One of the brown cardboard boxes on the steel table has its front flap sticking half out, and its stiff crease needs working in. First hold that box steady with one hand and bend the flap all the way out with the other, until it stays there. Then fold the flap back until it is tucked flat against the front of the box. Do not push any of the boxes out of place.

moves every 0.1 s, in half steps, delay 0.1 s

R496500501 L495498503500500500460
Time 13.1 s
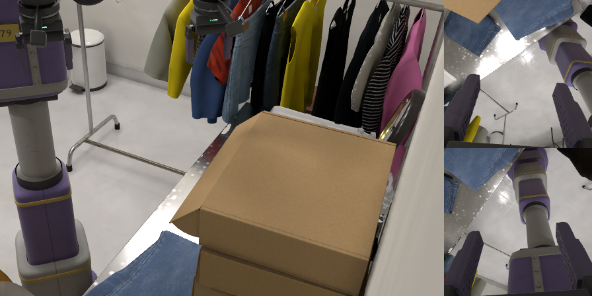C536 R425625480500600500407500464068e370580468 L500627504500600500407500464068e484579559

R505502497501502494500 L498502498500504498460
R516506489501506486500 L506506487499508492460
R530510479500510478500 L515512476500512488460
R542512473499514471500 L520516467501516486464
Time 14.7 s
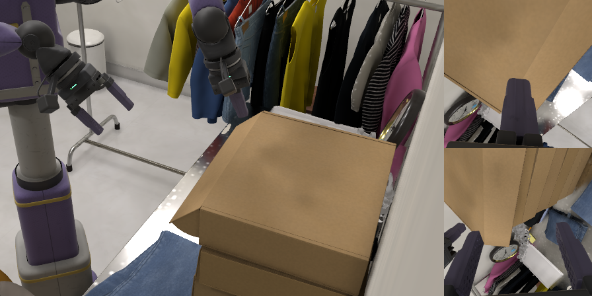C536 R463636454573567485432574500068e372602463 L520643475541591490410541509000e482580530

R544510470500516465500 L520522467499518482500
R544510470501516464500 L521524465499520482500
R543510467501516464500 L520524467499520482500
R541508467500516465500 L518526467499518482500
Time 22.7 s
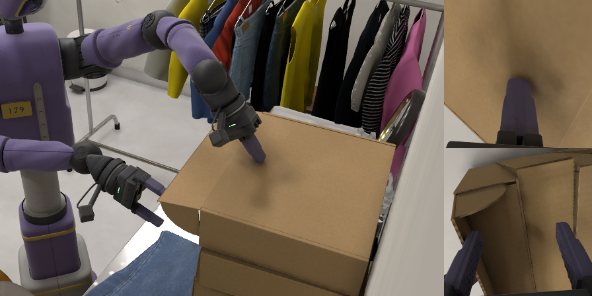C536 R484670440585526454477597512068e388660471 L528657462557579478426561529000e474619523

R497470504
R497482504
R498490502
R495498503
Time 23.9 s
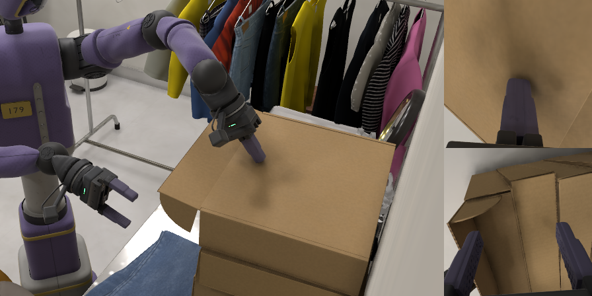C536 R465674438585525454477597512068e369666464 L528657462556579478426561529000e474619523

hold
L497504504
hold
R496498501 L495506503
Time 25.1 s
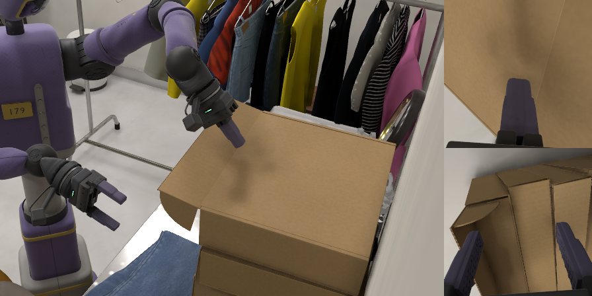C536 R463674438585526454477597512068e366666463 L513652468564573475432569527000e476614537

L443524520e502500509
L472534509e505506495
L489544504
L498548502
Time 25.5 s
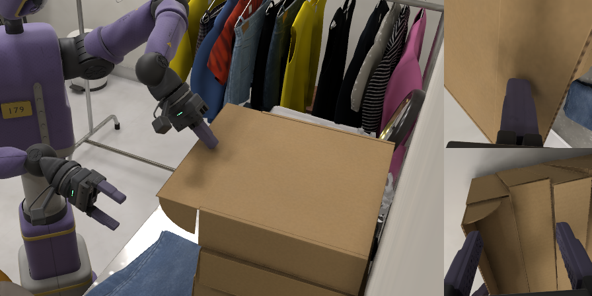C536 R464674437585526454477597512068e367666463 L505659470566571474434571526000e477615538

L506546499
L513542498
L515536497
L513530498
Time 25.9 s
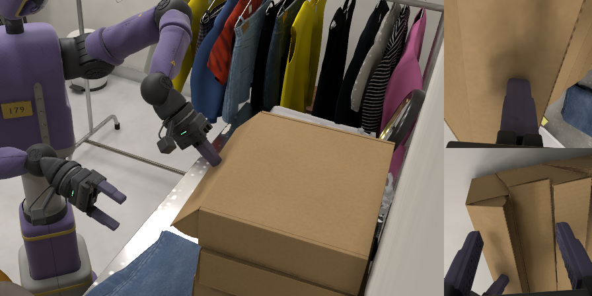C536 R463674438585526454477597512068e367666463 L508668469566571474434570526000e479618536

L511526498
L511522498
L509518498
L509516498
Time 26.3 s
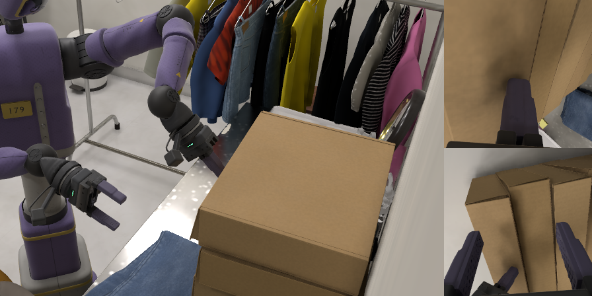C536 R464674438585526454477597512068e367666463 L511674468565571474434570526000e480621534

L506514499
L504512499
L504508501
L504506501
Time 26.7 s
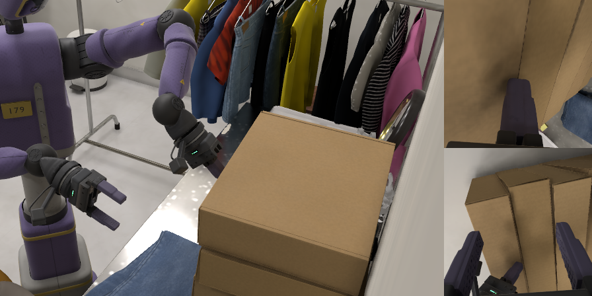C536 R463674438585526454477597512068e367666463 L513677467565571474434570526000e481622533

L502506500
L500506500
hold
hold
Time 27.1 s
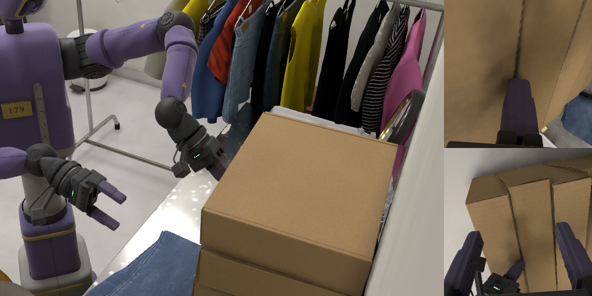C536 R463674438585526454477597512068e367666463 L514678467565571474434570526000e481623532

hold
hold
hold
L498498502
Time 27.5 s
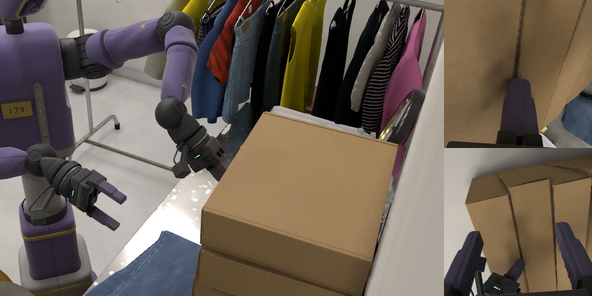C536 R464674438585526454477597512068e367666463 L514678467565571474434570526000e481623532

hold
hold
L471492513
L443486524500500500540
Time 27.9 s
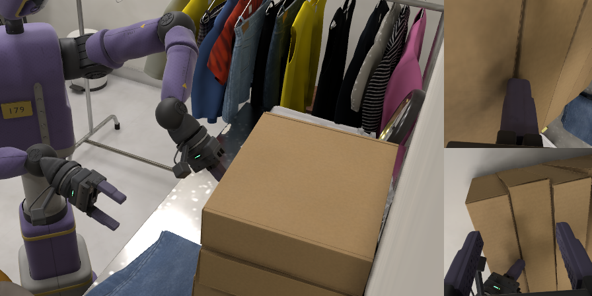C536 R464674437585526454477597512068e367666463 L512678467565571474434570526000e481622533

L417480531500500500540
L404478537500498500540
L417482533500498500540
L441488524502500500540e494494497
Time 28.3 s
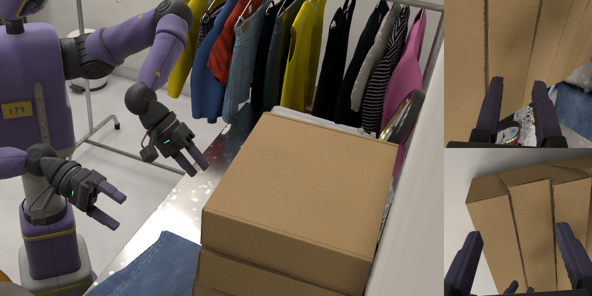C536 R463674438585526454477597512068e366666463 L495674475566571474434571525041e478617536

L467494512502500500527e501504496
hold
hold
hold
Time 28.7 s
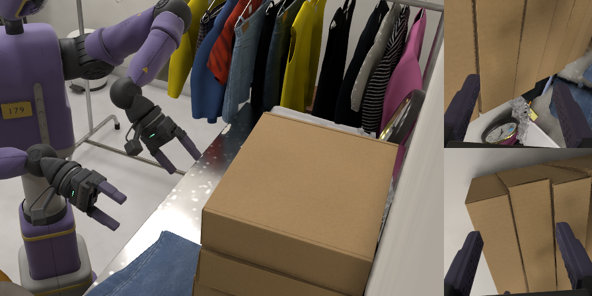C536 R464674438585526454477597512068e367666463 L492673476566571475434570526068e478617537

hold
hold
hold
hold
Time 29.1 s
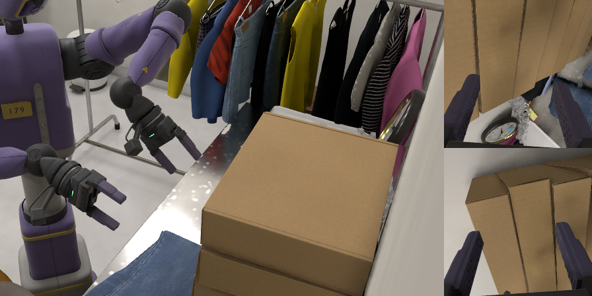C536 R463674438585526454477597512068e367666463 L491673476566571475434570526068e478617537

hold
hold
hold
hold
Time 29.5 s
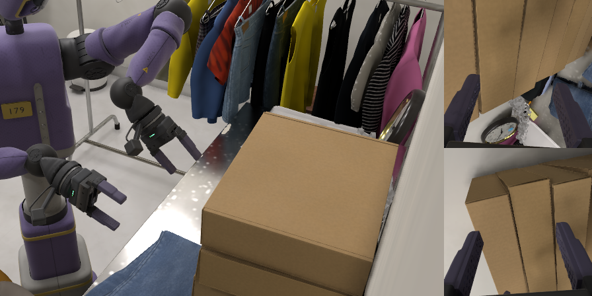C536 R464674438585526454477597512068e367666463 L491673476566571475434570526068e478617537

hold
hold
hold
hold
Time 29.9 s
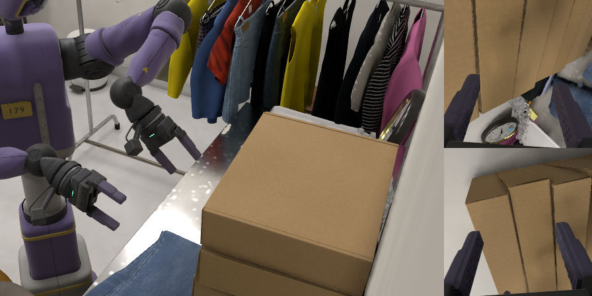C536 R463674438585526454477597512068e367666463 L491673476566571475434570526068e478617537

done
